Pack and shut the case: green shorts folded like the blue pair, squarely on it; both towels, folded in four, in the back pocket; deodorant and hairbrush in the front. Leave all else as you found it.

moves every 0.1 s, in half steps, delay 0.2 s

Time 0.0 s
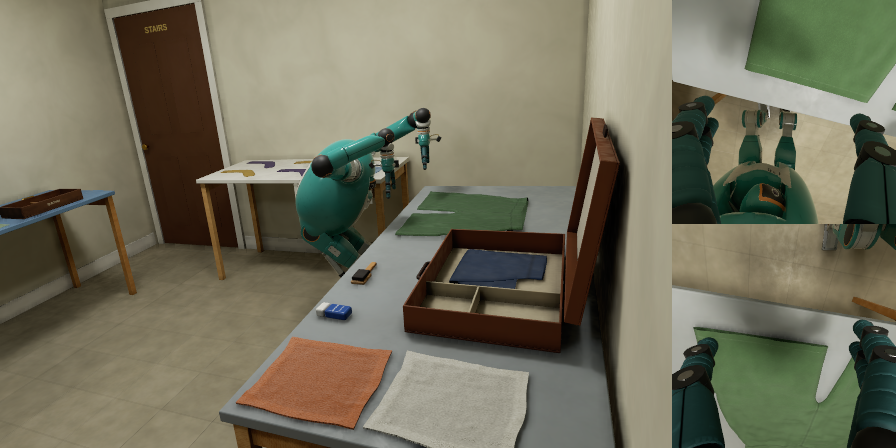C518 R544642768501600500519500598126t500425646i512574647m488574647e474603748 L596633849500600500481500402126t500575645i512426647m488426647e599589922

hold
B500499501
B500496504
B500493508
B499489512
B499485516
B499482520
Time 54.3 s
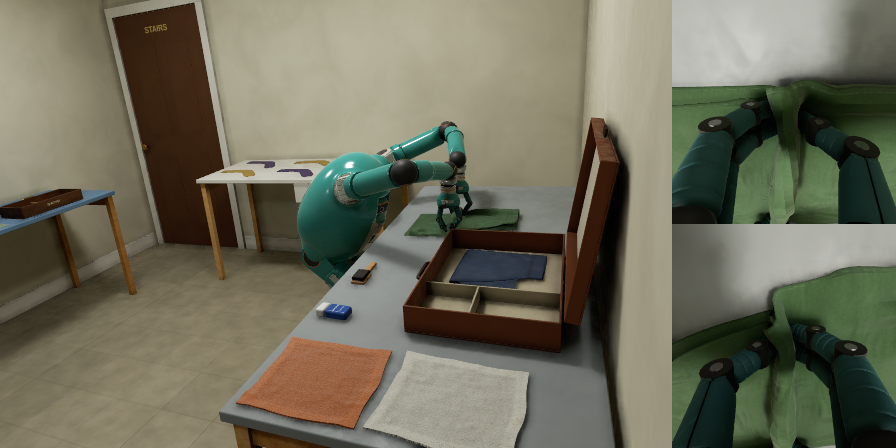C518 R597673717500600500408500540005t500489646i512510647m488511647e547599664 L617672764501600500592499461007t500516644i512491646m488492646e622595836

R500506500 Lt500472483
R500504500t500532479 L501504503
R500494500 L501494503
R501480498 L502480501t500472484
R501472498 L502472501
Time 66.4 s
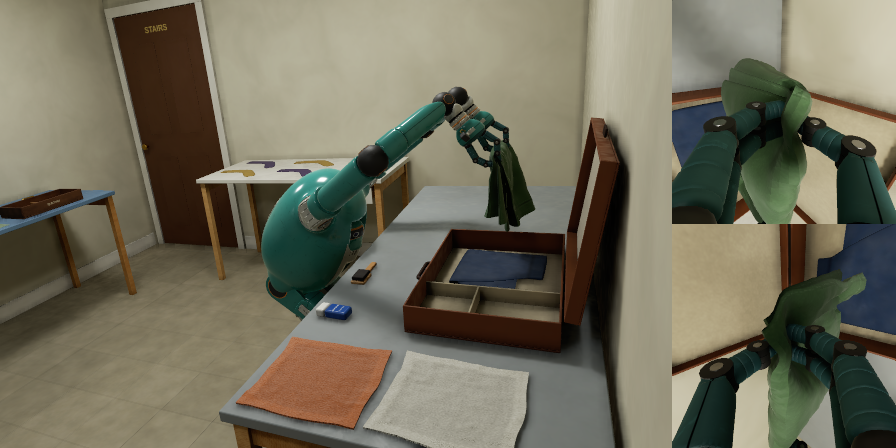C518 R612587622559577475430564530003t500489645i512509646m488509645e518575609 L632587668559577474570436469003t500514644i512494644m488494644e579574749

B500468500
B500470500
B501472500
B501474500
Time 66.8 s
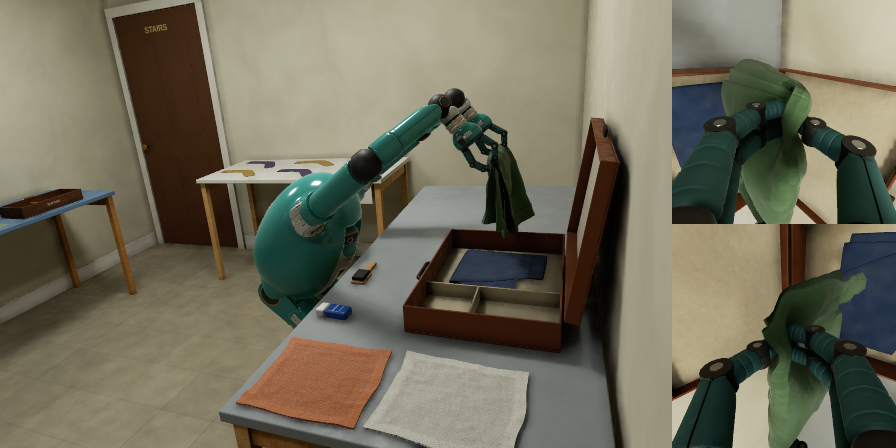C518 R606587608559577475430564530003t500489645i512509646m488509645e512575595 L627587654559577474570436469003t500514644i512494644m488494644e573574735

B500477500
B500479500
B500482500
R500498500 B500485500
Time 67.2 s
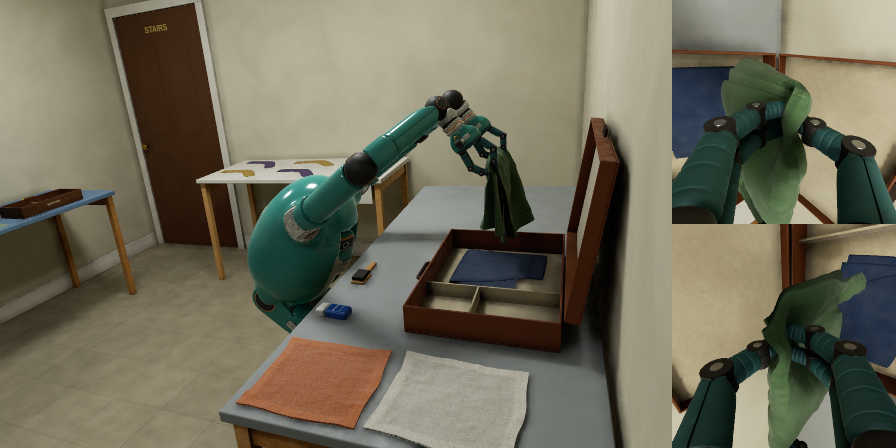C518 R602587598559577474430564530003t500489645i512509646m488509645e508575585 L623587644559577474570436469003t500514644i512494644m488494644e569574725

B500487500
B500490500
B500493500
hold
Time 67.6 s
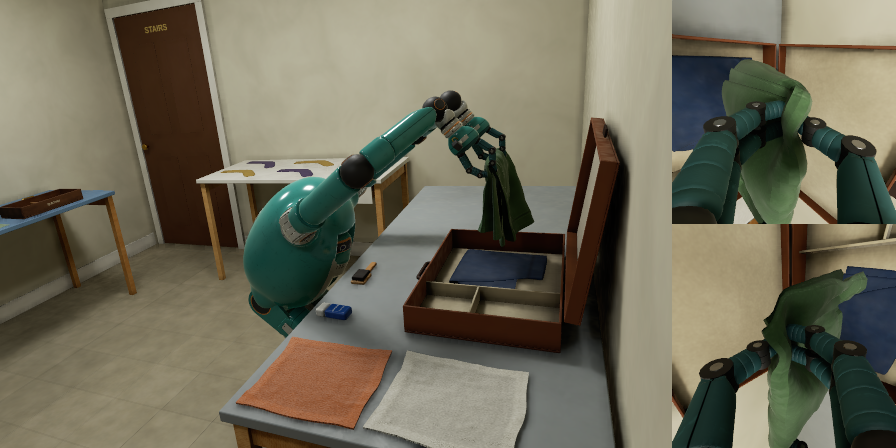C518 R600587592559577474430564530003t500489645i512509646m488509645e505575578 L620587638559577474570436469003t500514644i512494644m488494644e566574718

hold
hold
hold
hold
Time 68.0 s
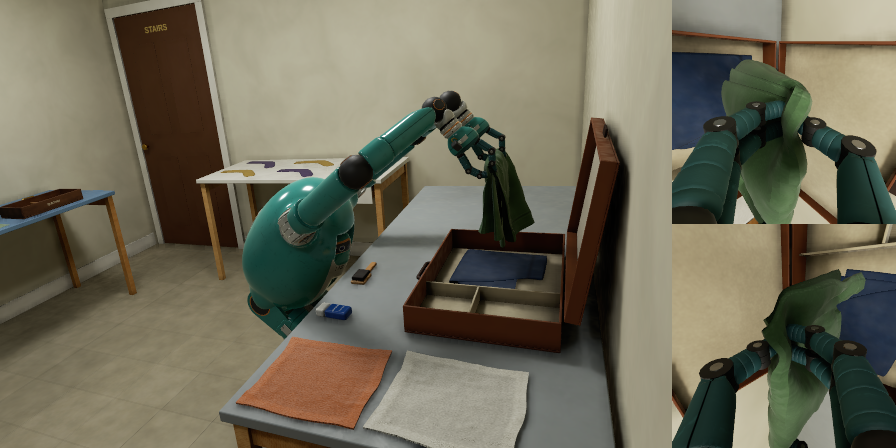C518 R599587591559577474430564530003t500489645i512509646m488509645e505575577 L620587637559577474570436469003t500514644i512494644m488494644e566574717

hold
hold
hold
hold
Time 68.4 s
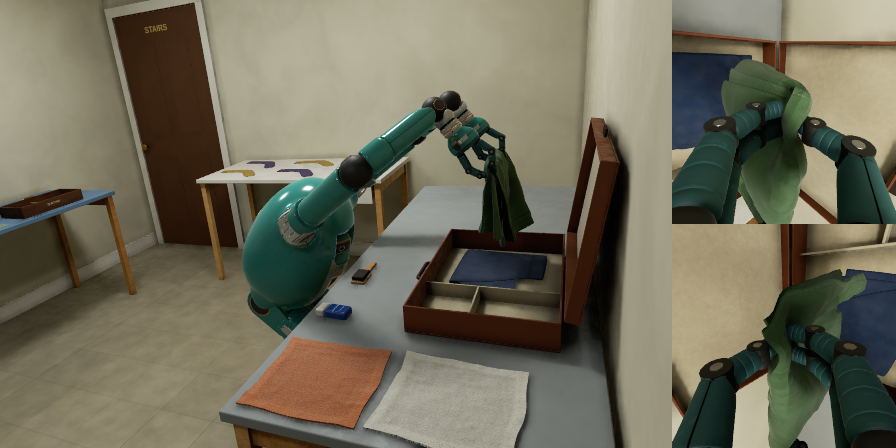C518 R599587591559577474430564530003t500489645i512509646m488509645e505575577 L620587637559577474570436469003t500514644i512494644m488494644e566574717

hold
hold
hold
hold
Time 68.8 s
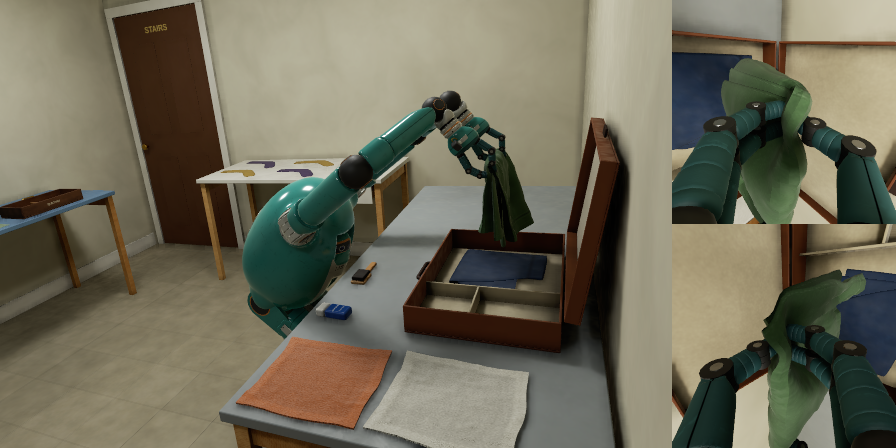C518 R599587591559577474430564530003t500489645i512509646m488509645e505575577 L620587637559577474570436469003t500514644i512494644m488494644e566574717

hold
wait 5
R510506496 L511506494
R522514490501502498500 L524514489
R530518486 L532518485503502499500
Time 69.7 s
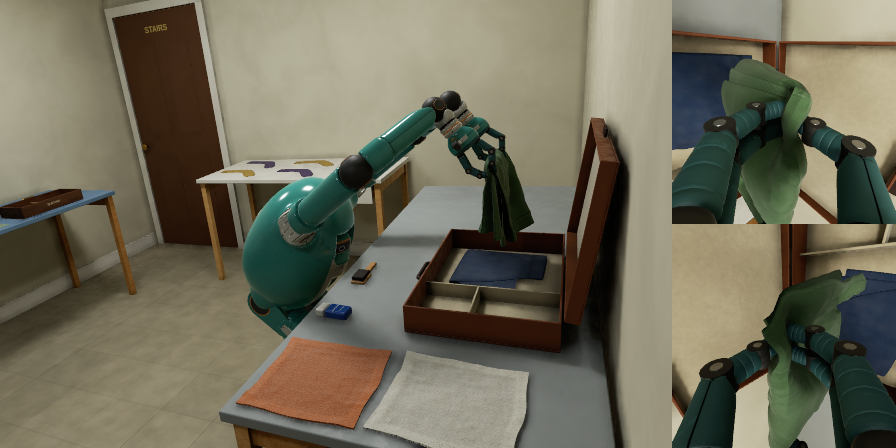C518 R600587591559577474430564530003t500489645i512509646m488509645e505575577 L620587637559577474570436469003t500514644i512494644m488494644e566574717

R529516488503502499500 L532518485
R526516489 L530516486
R526516489 L529516488501502498500
R527516487501502498500 L530516486
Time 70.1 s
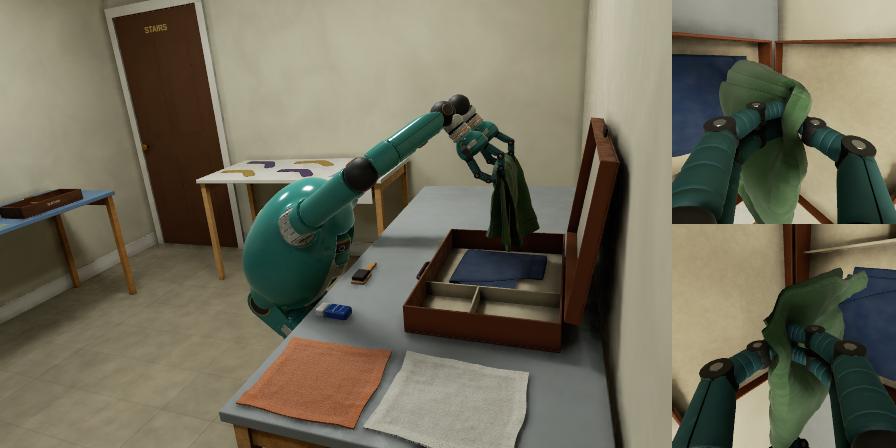C518 R606591588559577475430564532003t500489645i512509646m488509645e508577578 L627591634559577475570436468003t500514644i512494644m488494644e567577712

R527516487 L530516486
R527516487501502498500 L530514486501502498500
R526516489501502498500 L530516486
R526516489501502498500 L530516486
